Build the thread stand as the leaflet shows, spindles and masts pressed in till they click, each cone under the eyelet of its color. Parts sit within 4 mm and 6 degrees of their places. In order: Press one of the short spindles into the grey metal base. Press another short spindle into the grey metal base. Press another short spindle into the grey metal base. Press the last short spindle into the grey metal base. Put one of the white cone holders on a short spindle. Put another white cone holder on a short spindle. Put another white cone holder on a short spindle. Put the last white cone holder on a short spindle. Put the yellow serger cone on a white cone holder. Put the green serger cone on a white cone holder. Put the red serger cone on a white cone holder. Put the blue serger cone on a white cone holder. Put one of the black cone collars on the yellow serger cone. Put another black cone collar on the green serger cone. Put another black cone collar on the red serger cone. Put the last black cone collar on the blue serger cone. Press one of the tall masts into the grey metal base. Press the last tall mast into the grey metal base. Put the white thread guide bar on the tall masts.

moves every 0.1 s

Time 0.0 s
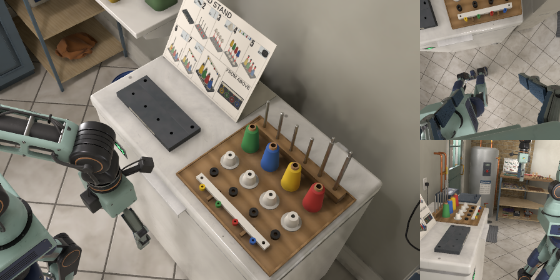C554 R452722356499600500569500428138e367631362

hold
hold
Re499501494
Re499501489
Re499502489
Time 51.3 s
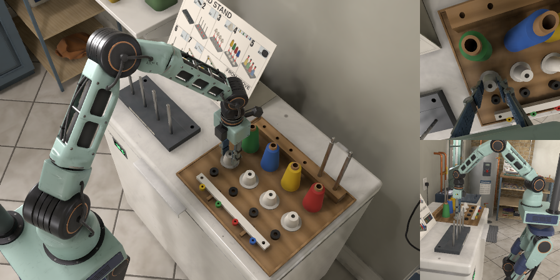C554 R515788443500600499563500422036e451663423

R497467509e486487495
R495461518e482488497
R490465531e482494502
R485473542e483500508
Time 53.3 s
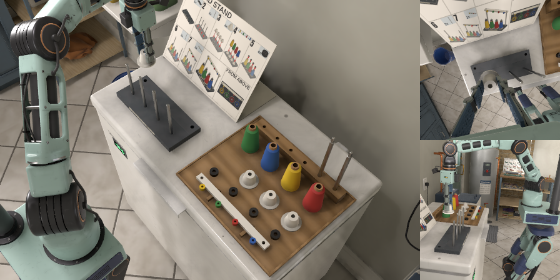C554 R448744509501600499563499422036e412662431

R456492508
R464501504
R478511503
R490516501500501501500
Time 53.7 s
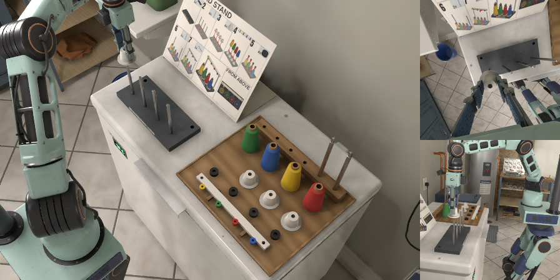C554 R435744511501600499563499422036e405661430

R497514500
R499507500
R500503500
hold
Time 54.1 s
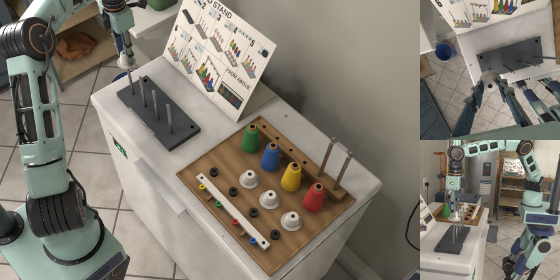C554 R434748511500600499562499422036e405662430

hold
hold
R500501500
R499503500
R499505500
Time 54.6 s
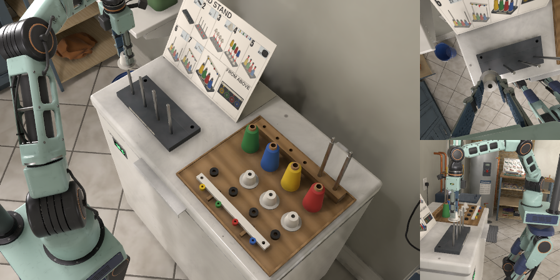C554 R434749511500600499562499422036e405662431

R500505501
R500506500
R500506500
R500506500
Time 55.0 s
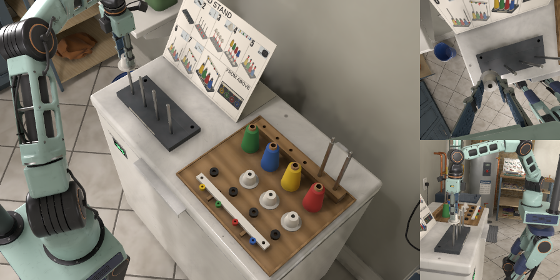C554 R434751511500600499562499422036e405663431

R500505500
hold
hold
hold
R500509500
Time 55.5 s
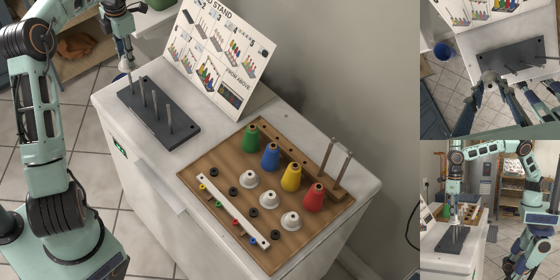C554 R434753511500600499562499422036e404663431

R500520500e495507505
R500531500
R500538501
R500542500
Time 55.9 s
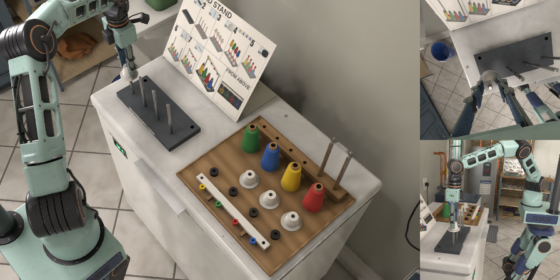C554 R434765511500600499562499422036e403667435

R500542500
R500539500
R500536500
R501527500
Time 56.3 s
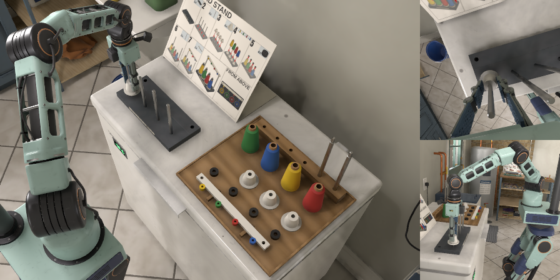C554 R434782511500600498562499422035e403674439

R500517500
R500508500
hold
hold
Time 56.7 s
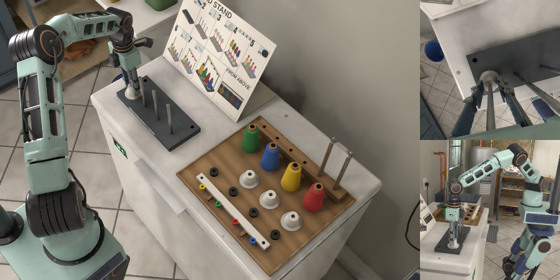C554 R434786511500600499562499422035e404676440

R500501500500500500518
R500500500
hold
R500497500
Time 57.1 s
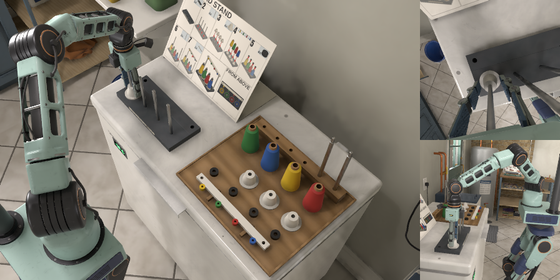C554 R434786511500600499562499421054e404675440

R500489501
R500479500e496492495
R500465500
R500454499
